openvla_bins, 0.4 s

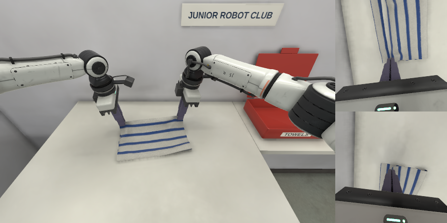R 53 20 615, -15 69 71, 14 73 -67, 2. L -186 43 588, 7 67 74, 15 73 -67, 2. Base. Head 0 40. Camera 1249, 0 -76 -64

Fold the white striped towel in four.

127 130 137 130 128 128 0 127 129 138 129 128 128 7 128 128 128 128 128
